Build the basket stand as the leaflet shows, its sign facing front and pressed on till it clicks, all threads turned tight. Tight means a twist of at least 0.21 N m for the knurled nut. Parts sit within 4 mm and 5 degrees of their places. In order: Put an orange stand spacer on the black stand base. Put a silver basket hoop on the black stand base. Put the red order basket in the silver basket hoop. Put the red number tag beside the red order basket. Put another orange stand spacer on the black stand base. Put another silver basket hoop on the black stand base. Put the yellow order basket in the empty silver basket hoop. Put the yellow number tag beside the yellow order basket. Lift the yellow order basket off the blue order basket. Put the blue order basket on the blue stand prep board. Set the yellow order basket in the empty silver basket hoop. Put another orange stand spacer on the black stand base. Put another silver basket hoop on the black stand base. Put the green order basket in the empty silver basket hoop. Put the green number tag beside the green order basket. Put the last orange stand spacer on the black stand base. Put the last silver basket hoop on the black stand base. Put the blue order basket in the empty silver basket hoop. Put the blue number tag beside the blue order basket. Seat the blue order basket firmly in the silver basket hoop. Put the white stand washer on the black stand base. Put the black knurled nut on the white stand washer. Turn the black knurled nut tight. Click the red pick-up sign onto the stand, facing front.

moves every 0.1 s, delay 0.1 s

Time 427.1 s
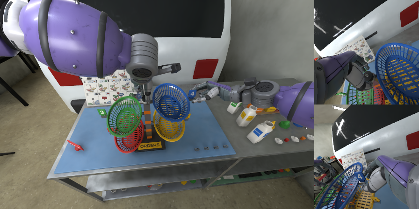C544 R533579343414550492490500600024t515527625i524566625m506566625r490540566e614536261 L485573337501600500535500406039t515480624i524426625m506426625r490460566e422503288 E494544

L500501499499448500500
L501500499499449501500e544505508
L501500499499449501500
L501500499500450500500e532521508
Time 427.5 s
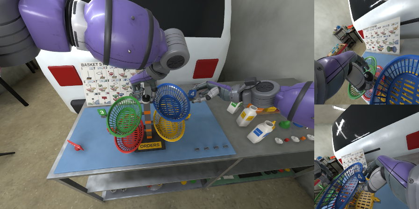C544 R533579343414550492490500600024t515527625i524566625m506566625r490540566e614536261 L485572337500600500590500457039t515480624i524426625m506426625r490460566e441504293 E494544

L501501499500461500500e520527508
L500500499499481500500
hold
hold
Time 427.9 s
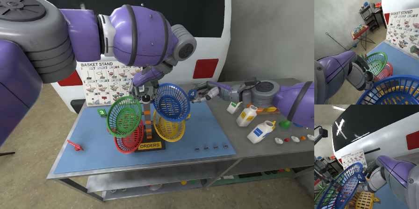C544 R533579342414550492490500600024t515527625i524566625m506566625r490540566e614536261 L485572337500600500600500502039t515480624i524426625m506426625r490460566e450512295 E494544

L500501500
hold
hold
L500501501
hold
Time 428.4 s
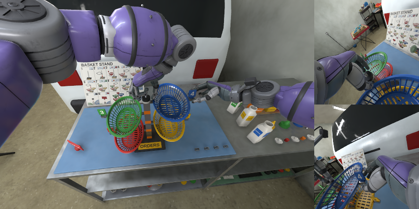C544 R533579343414550492490500600024t515527625i524566625m506566625r490540566e614536261 L485573337500600500600500501039t515480624i524426625m506426625r490460566e450512295 E494544

hold
hold
Lt500495500i500504500m500505500
hold
Lt500495500m500505500
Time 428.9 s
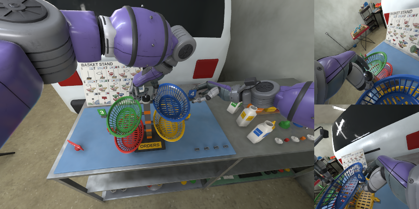C544 R533579343414550492490500600024t515527625i524566625m506566625r490540566e614536261 L485573337500600500600500501035t515478624i524428625m506428625r490460566e450512296 E494544

Lt500496500i500504500m500505500
Lt500501500m500505500
Lt500501500i500503501m500505500
Li500503501m500499500
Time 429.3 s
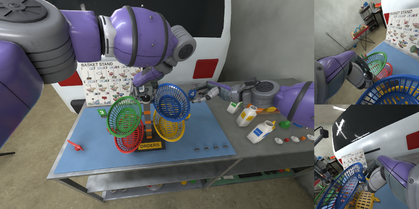C544 R533579343414550492490500600024t515527625i524566625m506566625r490540566e614536261 L485573337500600500600500501029t515476625i524433625m506433626r490460566e450512295 E494544

Li500504501m500499500
Li500506500
Li500507500
Lt501492498i499505498m500504498r500500499
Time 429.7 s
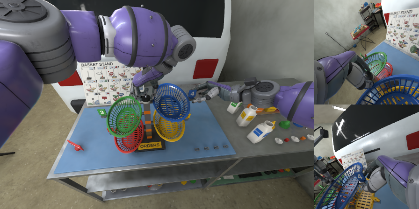C544 R533579343414550492490500600024t515527625i524566625m506566625r490540566e614536261 L485573337500600500600500501029t515477625i524435626m506433626r490460566e450512296 E494544

Lt501487497i499507497m500506498r500500497
L501500500500512500500t501485497i498507497m500507498e495492498
L501500500500533500500t501484496i498509497m500507498r500500497e483479494
L500500500500548500500t501483496i498511497m500508497r500500497
L499500500500553500500
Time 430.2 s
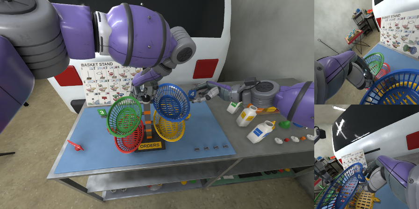C544 R533579343414550492490500600024t515527625i524566625m506566625r490540566e614536261 L485573337500600500598500478025t515474624i524436626m506434625r490459563e447508294 E494544

L499499500500553500500t501480494i498512496m500509496r500500497
L499499500500554500500t501477493m500510496r500500497
L499500500500554500500i498513495
L499500500500553499500t500476493r500499497e453502484
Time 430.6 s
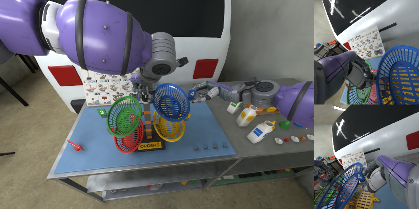C544 R533579343414550492490500600024t515527625i524566625m506566625r490540566e614536261 L485573337500600500551500414024t516475624i524437626m506435624r490459560e429504291 E494544

L499499500500554499500
L498499500500554499500
L498500501500550499500i498513496r499499499e468512486
L498500501500544499500
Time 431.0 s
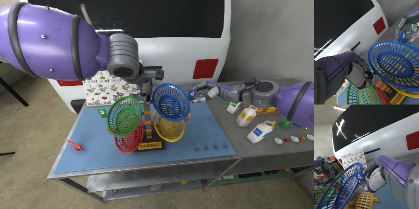C544 R533579343414550492490500600024t515527625i524566625m506566625r490540566e614536261 L485573337499600499473499404024t516474624i524436625m507435625r490458557e410507284 E494544

L498499501500540499500
L498499502500538499500t499478493r500499499
L499500502500538499500e496532505
L499499502500536500500e501541508
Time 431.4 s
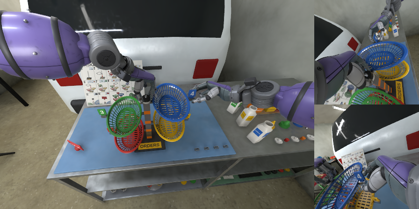C544 R533579343414550492490500600024t515527625i524566625m506566625r490540566e614536261 L485573337500600500426500433023t517473624i525436626m507434625r489458556e404514282 E494544

L499499502500524499500
hold
Lt497478493
L499499502499500500500
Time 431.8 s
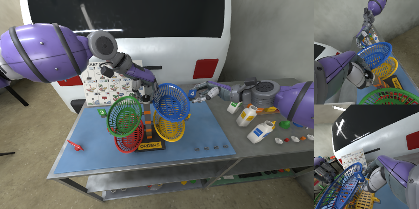C544 R533579343414550492490500600024t515527625i524566625m506566625r490540566e614536261 L485573337500600501405501470023t517474624i525436626m507435625r490457555e404525284 E494544

hold
hold
L499500502500518500500
L499500502500536501500t496478492
